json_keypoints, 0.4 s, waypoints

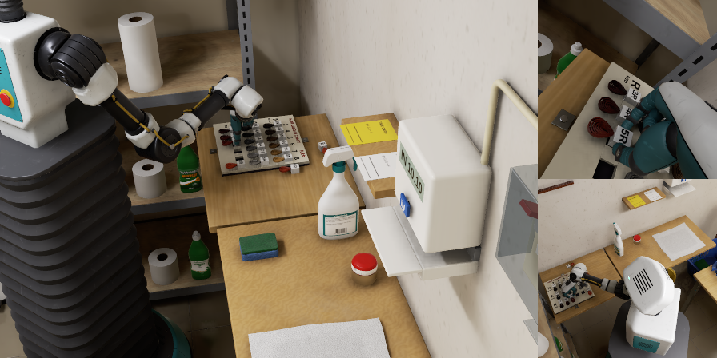R 528 -203 858, -4 10 -99, 73 68 4, 8, tips 15 30 124, 16 62 124, 7 45 63, -10 43 56, -22 41 51. Base. Camera -986 -1447 2092, 65 49 -58, 57 -82 -5
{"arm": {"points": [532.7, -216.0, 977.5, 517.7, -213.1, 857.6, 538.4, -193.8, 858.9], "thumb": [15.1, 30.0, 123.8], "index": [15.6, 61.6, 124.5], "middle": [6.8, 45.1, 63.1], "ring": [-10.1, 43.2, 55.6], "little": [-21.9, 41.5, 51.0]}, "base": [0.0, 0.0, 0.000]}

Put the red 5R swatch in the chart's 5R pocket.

{"arm": {"points": [532.3, -216.0, 974.9, 519.9, -210.3, 855.2, 534.6, -196.7, 856.1], "thumb": [16.2, 42.9, 120.1], "index": [18.0, 49.4, 120.8], "middle": [6.8, 45.2, 63.0], "ring": [-10.2, 43.5, 55.4], "little": [-21.2, 40.6, 51.7]}}
